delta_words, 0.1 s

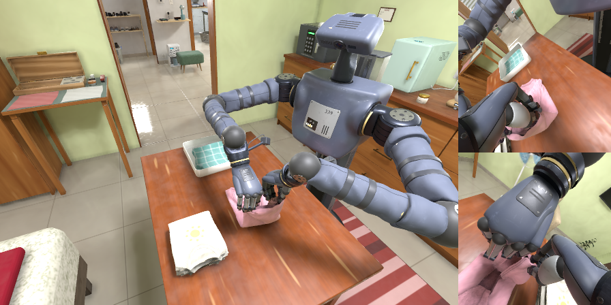R 70 548 454, 3 100 -8, 37 -8 -93, 0, tips 15 36 124, 21 50 125, 3 45 124, -13 47 121, -27 49 109. L 161 549 490, 4 100 -8, 37 -9 -93, 0, tips 13 -41 124, 22 -50 126, 4 -53 125, -13 -47 122, -27 -49 109. Base. Camera 679, 0 60 80, 100 0 0

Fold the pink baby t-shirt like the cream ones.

R left 9 up 6 away 21 tipnear 2 tipright 1t504534483i497478489m502493495r500500500l500501500 L left 8 up 6 away 21 tipnear 2 tipright 1t507464480i496521489m501509496l500499500 B500500500
